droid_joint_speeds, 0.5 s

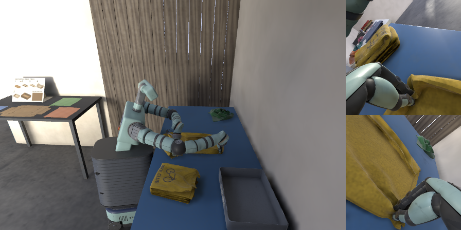R joints 88 66 -58 62 140 -79 -37, 691 -292 15, 7 2 -100, 39 92 5, 0, tips 11 31 105, 18 40 105, 3 41 106. L joints 106 0 -64 78 105 -72 8, 364 -279 14, -1 -3 -100, 30 95 -3, 0, tips 12 -31 105, 18 -41 105, 3 -40 105. Torso joints 91. Base. Camera 202 -1407 848, 13 90 -42, 99 -15 -2

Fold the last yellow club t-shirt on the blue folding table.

[0.06, -0.01, -0.02, 0.02, -0.02, -0.03, 0.08, 1.00, 0.000, 0.000, 0.000, 0.000, 0.000, 0.000, 0.000, 0.000, 0.000, 0.04, 0.16, 0.06, 0.20, 0.08, -0.07, 0.08, 1.00, 0.000, 0.000, 0.000, 0.000, 0.000, 0.000, 0.000, 0.000, 0.000, 0.001, 0.000, 0.000, 0.000]
